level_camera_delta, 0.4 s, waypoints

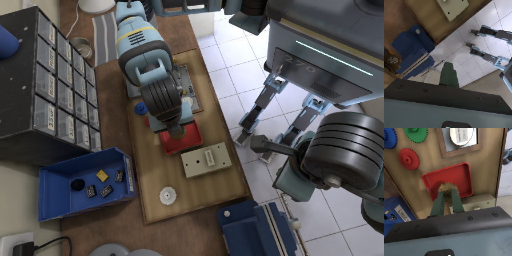R -98 556 200, 0 100 -1, 97 1 26, 18. L 160 447 52, 0 100 -1, 58 0 82, 0. Base. Camera 1532, -9 93 35, 100 9 0

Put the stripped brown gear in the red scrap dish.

R500537500500500500495 L500500500500500500501 B500500500
